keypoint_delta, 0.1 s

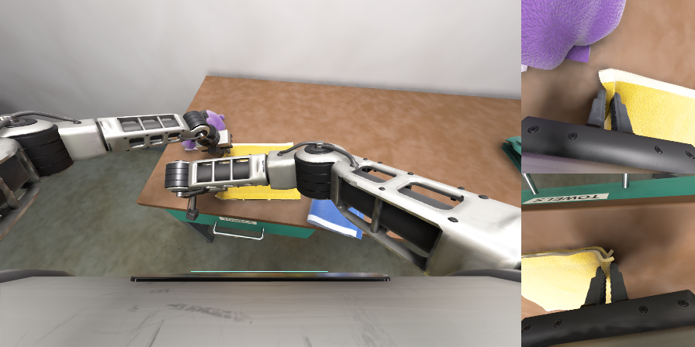R -135 518 269, 19 92 35, -98 20 0, 8. L -135 520 430, 19 92 35, 98 -21 0, 10. Base. Head 0 58. Camera 1338, 0 85 53, 100 0 0

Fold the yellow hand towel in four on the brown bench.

R502502502496501497505500497 L501503501496501499504499499 B500500500 E500500
